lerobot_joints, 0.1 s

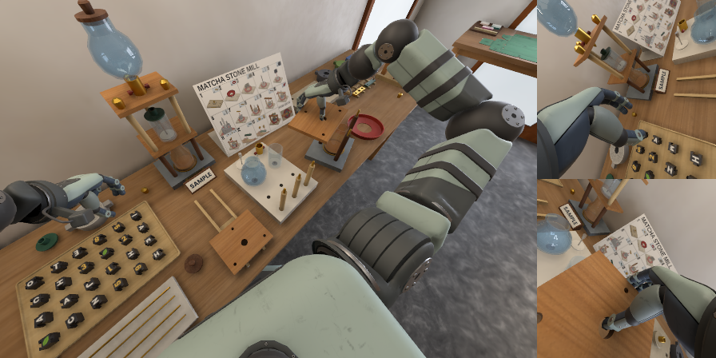R joints 154 78 46 98 69 -18 -91, 465 -414 248, 1 0 -100, 91 42 1, 68, tips 12 -1 105, 17 81 107, 3 78 105, -10 78 102. L joints 143 52 62 128 59 -5 -34, 443 168 260, -1 0 -100, -92 39 0, 40, tips 13 -13 104, 20 -66 105, 5 -66 105, -9 -34 56. Torso joints 689. Base. Head -32 57. Camera 113 -38 629, 46 -28 -84, -52 -85 0
{"right_j1.pos": 154.3, "right_j2.pos": 78.0, "right_j3.pos": 46.0, "right_j4.pos": 97.8, "right_j5.pos": 69.5, "right_j6.pos": -17.8, "right_j7.pos": -91.3, "right_grip.pos": 84, "right_thumb_x.pos": 11.7, "right_thumb_y.pos": -1.1, "right_thumb_z.pos": 105.1, "right_index_x.pos": 17.5, "right_index_y.pos": 80.5, "right_index_z.pos": 106.8, "right_middle_x.pos": 3.2, "right_middle_y.pos": 78.1, "right_middle_z.pos": 105.4, "right_ring_x.pos": -10.4, "right_ring_y.pos": 78.1, "right_ring_z.pos": 102.0, "left_j1.pos": 143.3, "left_j2.pos": 52.0, "left_j3.pos": 61.8, "left_j4.pos": 128.2, "left_j5.pos": 59.4, "left_j6.pos": -4.7, "left_j7.pos": -34.2, "left_grip.pos": 50, "left_thumb_x.pos": 12.8, "left_thumb_y.pos": -12.9, "left_thumb_z.pos": 104.5, "left_index_x.pos": 19.9, "left_index_y.pos": -65.6, "left_index_z.pos": 105.2, "left_middle_x.pos": 5.1, "left_middle_y.pos": -66.0, "left_middle_z.pos": 105.2, "left_ring_x.pos": -8.6, "left_ring_y.pos": -34.0, "left_ring_z.pos": 55.9, "t1.pos": 689.2, "forward.pos": 0.0, "left.pos": 0.0, "turn_left.pos": 0.0, "pan.pos": -31.6, "tilt.pos": 57.3}

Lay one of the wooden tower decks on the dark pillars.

{"right_j1.pos": 153.9, "right_j2.pos": 75.7, "right_j3.pos": 43.1, "right_j4.pos": 83.3, "right_j5.pos": 70.9, "right_j6.pos": -24.1, "right_j7.pos": -104.4, "right_grip.pos": 65, "right_thumb_x.pos": 10.3, "right_thumb_y.pos": 15.0, "right_thumb_z.pos": 106.2, "right_index_x.pos": 17.3, "right_index_y.pos": 77.0, "right_index_z.pos": 107.7, "right_middle_x.pos": 3.5, "right_middle_y.pos": 70.7, "right_middle_z.pos": 105.1, "right_ring_x.pos": -10.4, "right_ring_y.pos": 73.7, "right_ring_z.pos": 102.8, "left_j1.pos": 143.3, "left_j2.pos": 52.0, "left_j3.pos": 61.8, "left_j4.pos": 128.2, "left_j5.pos": 59.4, "left_j6.pos": -4.7, "left_j7.pos": -34.2, "left_grip.pos": 50, "left_thumb_x.pos": 12.9, "left_thumb_y.pos": -13.6, "left_thumb_z.pos": 104.4, "left_index_x.pos": 19.9, "left_index_y.pos": -65.7, "left_index_z.pos": 105.2, "left_middle_x.pos": 4.9, "left_middle_y.pos": -66.2, "left_middle_z.pos": 105.2, "left_ring_x.pos": -8.1, "left_ring_y.pos": -34.0, "left_ring_z.pos": 55.6, "t1.pos": 689.4, "forward.pos": 0.0, "left.pos": -0.1, "turn_left.pos": 0.0, "pan.pos": -31.4, "tilt.pos": 57.3}
